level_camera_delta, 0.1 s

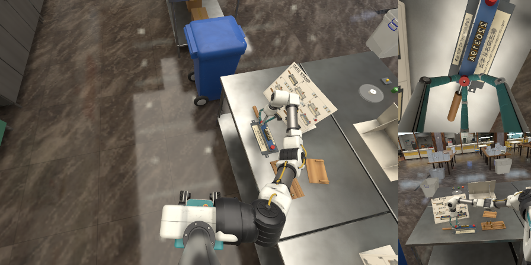R 443 1099 590, 0 100 0, -100 0 1, 21, tips 0 -18 199, 14 8 199, -15 8 199. Base. Camera 1998, -1 91 42, 100 1 0

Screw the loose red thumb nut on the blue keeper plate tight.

R500500500500582500485t500513496i482492493m515488494 B500500500
